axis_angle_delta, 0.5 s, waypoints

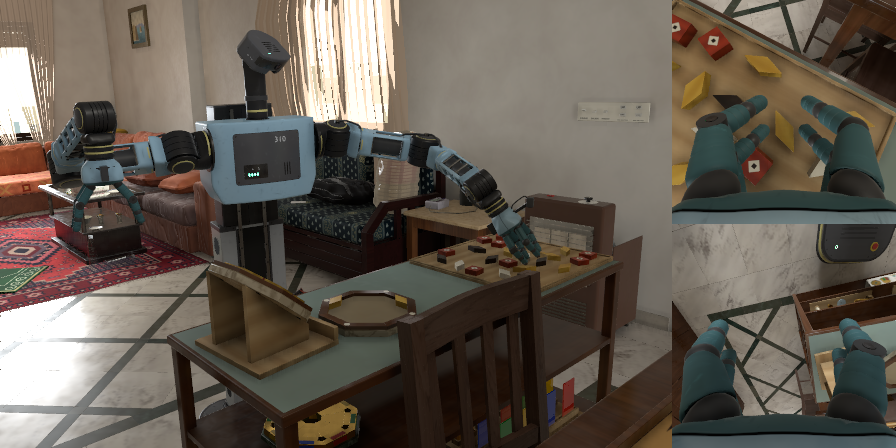R 337 -464 1061, 0 0 -100, 0 100 0, 112, tips 19 -66 131, 19 66 131, -19 66 131, -19 -66 131. L 595 530 879, 46 39 -80, 65 -76 1, 34, tips 19 25 131, 19 -25 131, -19 -25 131, -19 26 132. Base. Camera 1693 -601 1342, -86 44 -24, 46 89 -4

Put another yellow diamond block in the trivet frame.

right position: 0.0 0.0 0.0; thumb: 0.0 0.0 0.0; index: 0.0 0.0 0.0; middle: 0.0 0.0 0.0; ring: 0.0 0.0 0.0
left position: 0.0 -0.1 -2.4; rotation: 0.25 0.29 0.93 1.5; gripper: 3.4; thumb: 0.0 0.0 0.0; index: 0.0 0.0 0.0; middle: 0.0 0.0 0.0; ring: 0.0 0.0 0.0
base: 0.0 0.0 0.0
